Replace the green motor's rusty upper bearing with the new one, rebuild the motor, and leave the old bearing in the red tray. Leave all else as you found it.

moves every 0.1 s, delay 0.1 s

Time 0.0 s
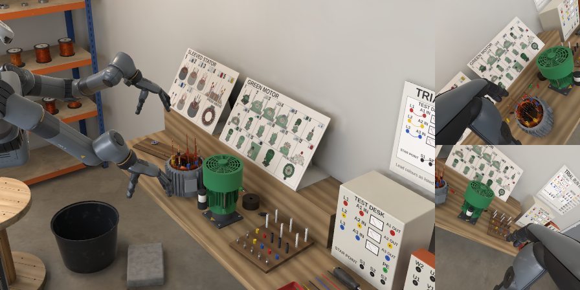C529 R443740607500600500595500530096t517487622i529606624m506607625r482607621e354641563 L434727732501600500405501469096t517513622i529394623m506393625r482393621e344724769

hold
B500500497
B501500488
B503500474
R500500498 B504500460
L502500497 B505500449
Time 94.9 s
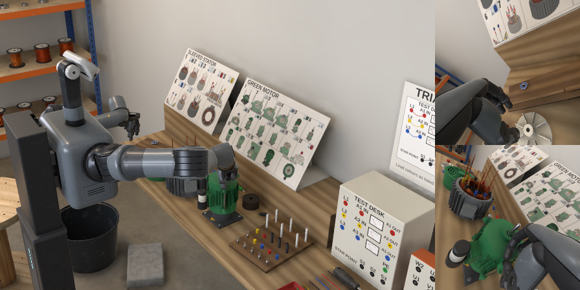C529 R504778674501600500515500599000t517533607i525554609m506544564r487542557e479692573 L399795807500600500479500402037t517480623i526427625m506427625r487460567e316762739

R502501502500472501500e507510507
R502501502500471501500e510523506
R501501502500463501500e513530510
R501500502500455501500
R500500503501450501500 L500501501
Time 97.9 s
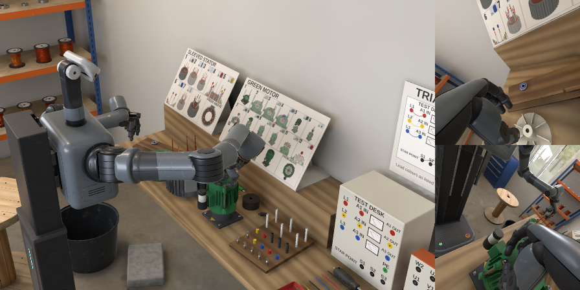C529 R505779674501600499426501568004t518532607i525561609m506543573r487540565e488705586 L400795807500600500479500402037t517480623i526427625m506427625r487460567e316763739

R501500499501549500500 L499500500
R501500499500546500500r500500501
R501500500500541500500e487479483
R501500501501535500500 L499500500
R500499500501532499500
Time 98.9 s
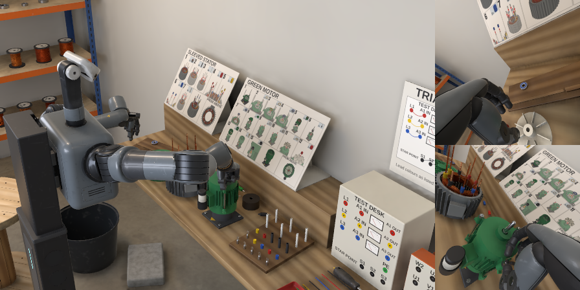C529 R505779674500600499552501585005t516531608i525561609m506544575r487540567e479697570 L399795807500600500479500402037t517480623i526427625m506427625r487460567e315763739

R500500499500547500500
R500500500500551499500t501501500e515505526
R500500500500552499500
R500500499499551499500 L501501500
R499500498499551500500t501501499e514503546
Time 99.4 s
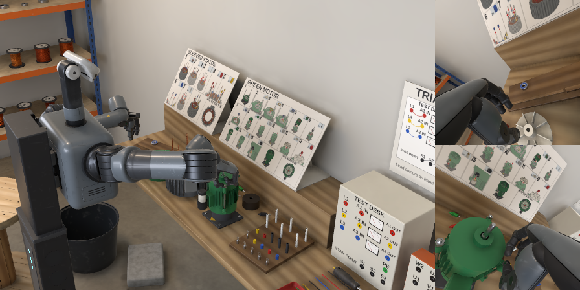C529 R505778673500600501599500511005t517531608i525561609m506544575r487540567e487701583 L399795807500600500479500402037t517480623i526427625m506427625r487460567e316763739

R499500498499551500500
R499500498498547500500t501501499
R498500499498528500500
L500499500
hold
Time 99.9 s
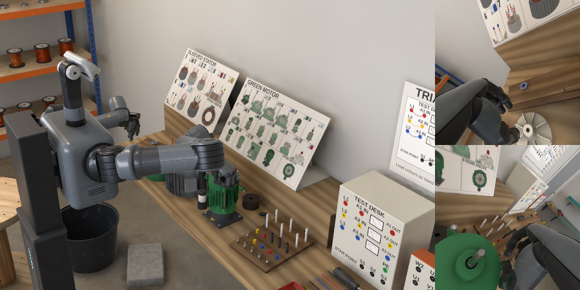C529 R505778673500600500587500451004t518532607i525561609m506544575r487540567e490703599 L399795807500600500479500402037t517480623i526427625m506427625r487460567e316763739

Rt499500501
Rt499502501i499496500
Rt499504500i499494499
R501500500500499500500t500505500
Rt500499500i499495500
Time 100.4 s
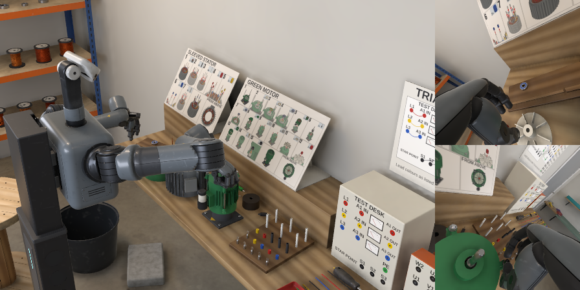C529 R505778672500600500587500451000t517534608i525556609m506544575r487540567e490703599 L399795807500600500479500402037t517480623i526427625m506427625r487460567e316763739

R501500499500498500500i500495500
Rt501502499i500499499
R500501500500498500500t501506497i500498497m500500498r500500498
Rt501507497m500500497r500500497
R500501500500494500500t501506498i500496498
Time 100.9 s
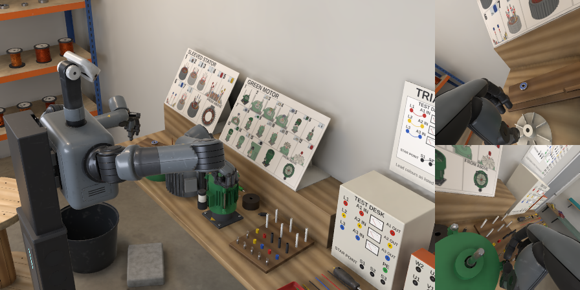C529 R505778672500600500589500454000t517534607i525555608m506544573r487540565e490703598 L399795807500600500479500402037t517480623i526427625m506427625r487460567e316763739

R501501500500476501500m500500497r500500497e496493482
R502501500500459501500t501506498i499495498m500500497
R502501501501450500500i500494497m500500497r500501498
R502501501501449500500t502507497r500501498
R502501501500449500500t502508497i499493496m500500498r500501498e484495460
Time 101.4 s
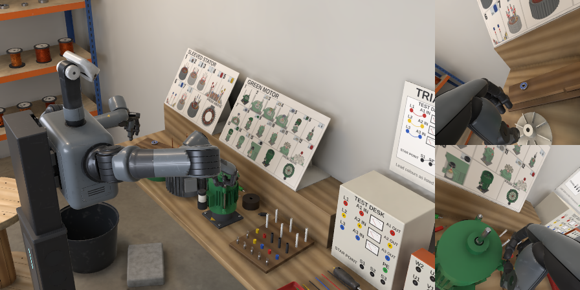C529 R505778673500600500598500522000t516534607i525554609m506544569r487541562e486701581 L399795807500600500479500402037t517480623i526427625m506427625r487460567e316763739

R502501502500449500500t502509497m500500498r500501498
R502501502501448501500 L500501501
R502501502501451501500t502510496i499492495m500500498r500500498e489491485
R502501502501459500500
R502501502501466500500t502511495i499491494m500500498r500500498e498485506
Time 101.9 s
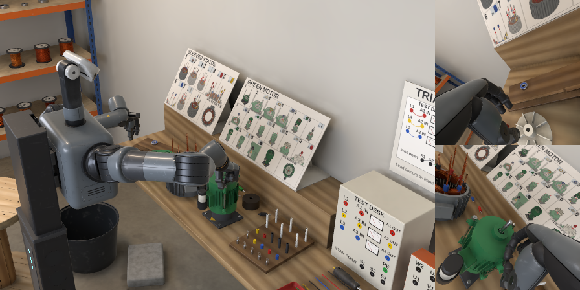C529 R505778673500600499545501589000t516534608i525554609m506544566r487542559e479696570 L399795807500600500479500402037t517480623i526427625m506427625r487460567e316762739

R502501502500470500500
R503501502500472500500t503512495i499490493r500501499
R503501502500472500500e506503510
R502501503500471500500m500501499r500501499e508516505
R501501503500470501500e510524505
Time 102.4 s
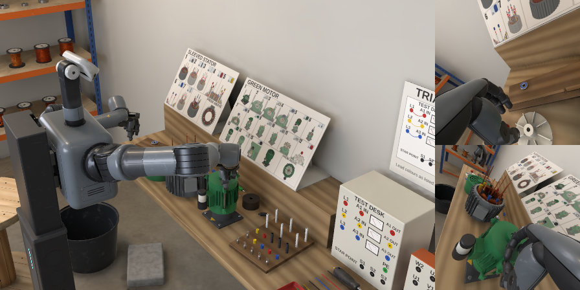C529 R505778674501600499493501600000t517534608i525554609m506544565r486543557e481695574 L399795807500600500479500402037t517480623i526427625m506427625r487460567e316763739

R501501503500462501500e513527512
R500501503501454501500
R500500503501449501500
R500500503501448501500
R499500503500449501500e513515542
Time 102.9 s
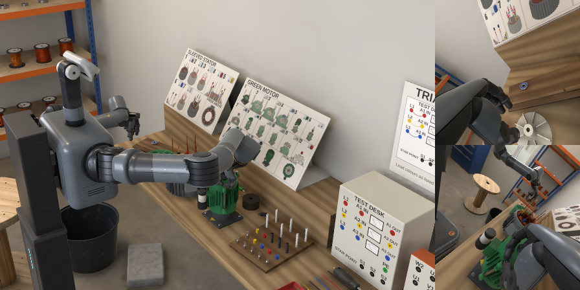C529 R504778674501600500422501563000t517534608i525554609m506545564r486543557e488707586 L399795807500600500479500402037t517480623i526427625m506427625r487460567e316763739

R499500502500449501500
R499500502500449501500e507509544
R499500502500449500500e504503543
R499500502500448500500e501500540
R499500501500452500500
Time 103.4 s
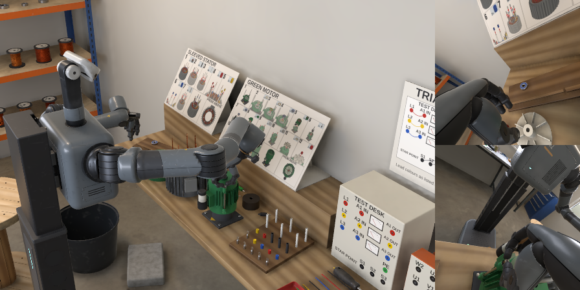C529 R504778673500600500401500484000t517535608i525555609m506545564r486543557e491710603 L399795807500600500479500402037t517480623i526427625m506427625r487460567e316763739

R499500502500470500500
R499500502500488500500 L500500500
hold
hold
R499500502500501500500t501508497i499491495
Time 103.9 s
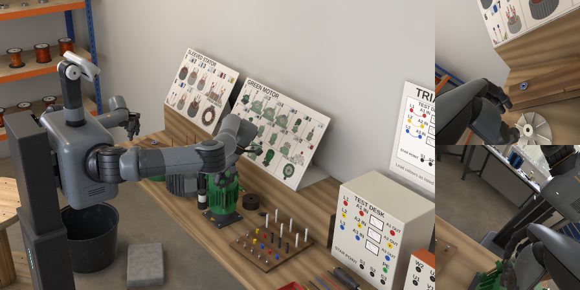C529 R504778673500600500414500449000t517535608i525555609m506545564r486543557e491711611 L399795807500600500479500402037t517480623i526427625m506427625r487460567e316763739

R499500502500502500500t500503499i500497498
Rt500499500i500501500
R499501502500502500500t500498500
Rt500497500i500502500
R500500501500505500500t500497500i500503500
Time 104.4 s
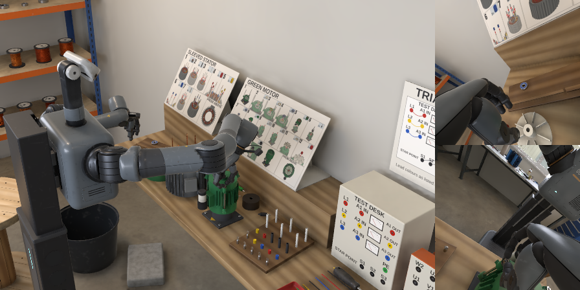C529 R503778673500600500412501452001t517533608i525556609m506545564r486543557e491711611 L399795807500600500479500402037t517480623i526427625m506427625r487460567e315763739

R500500501500522500500t500497500i500504500e501497491 L501500500
R501500500500540500500t500499500
R501500500500548501500i500503500m500499505r500498504e499496468
R501500500500550501500m500500506r500499505
R501499501500550500500m500500506r500499505e495490462
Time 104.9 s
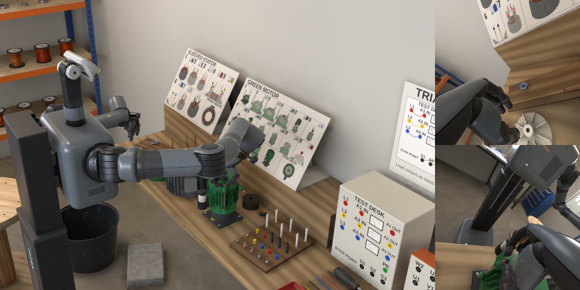C529 R504778674500600500401500517005t517531608i525561609m506544568r487541560e491709599 L399795807500600500479500402037t517480623i526427625m506427625r487460567e316763739

R501499501500551500500m500500506r500499506
R501499500500550500500
R502500500501550500500m500499504r500499504e486485461
R502500500501549500500
R502500499500548500500
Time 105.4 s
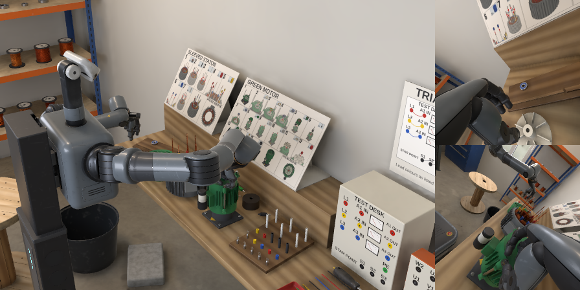C529 R505778674500600499454501589005t517531608i525561609m506544575r487540566e485702579 L399795807500600500479500402037t517480623i526427625m506427625r487460567e316762739

R500500499500542500500e486479481
R500500501501535499500 L499500500
R500499501501531499500
R499500500500530500500e494502488
R499500499500531500500t500501500
